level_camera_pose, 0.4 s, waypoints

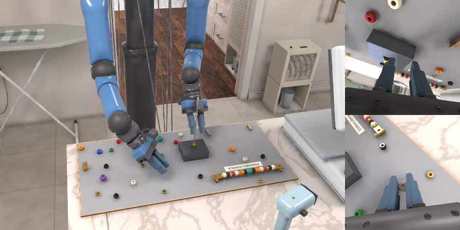R -2 858 922, 68 71 -19, -27 0 -96, 17. L 128 845 1124, 15 78 -61, 91 14 40, 30. Base. Camera 921, 2 57 82, 100 -3 0
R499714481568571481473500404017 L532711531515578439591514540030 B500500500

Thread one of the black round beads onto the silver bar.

R504693493568571481472500404012 L541709529507585448577529557030
